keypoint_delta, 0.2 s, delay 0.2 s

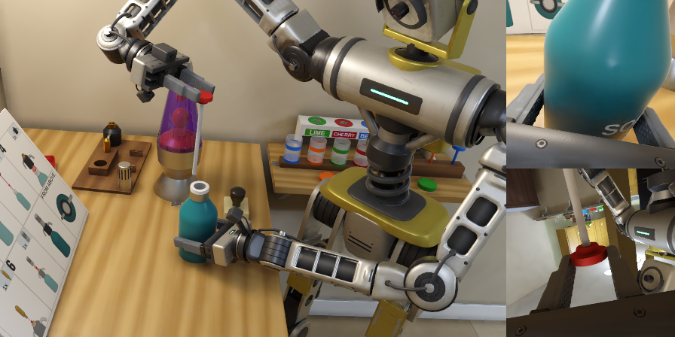R -59 348 828, 85 19 -49, 49 4 87, 36. L -59 676 826, -84 23 49, 51 0 86, 82. Base. Camera 728, 6 52 85, 99 -11 0

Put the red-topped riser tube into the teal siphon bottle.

R507506494503495505496490489 L500499500495500490507500510 B500500500
